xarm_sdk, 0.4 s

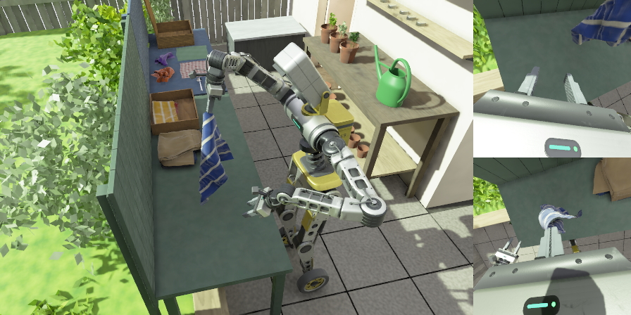R 484 -48 1364, 24 0 -97, -10 -99 -3, 1. L 424 243 1056, 54 -45 -71, -60 -80 6, 50. Base. Camera 710 1070 2112, -21 -72 -66, -95 31 -3
right.set_servo_cartesian([483.7, -47.9, 1364.2, -178.3, -14.0, -6.3])
right.set_gripper_position(10)
left.set_servo_cartesian([424.3, 243.1, 1056.3, 175.4, -44.8, -33.5])
left.set_gripper_position(385)
base.move(0.0, 0.0, 0.0)

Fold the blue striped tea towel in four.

right.set_servo_cartesian([483.5, -48.0, 1364.4, -181.2, -13.9, 8.5])
right.set_gripper_position(0)
left.set_servo_cartesian([424.4, 242.7, 1055.5, 175.3, -45.3, -33.9])
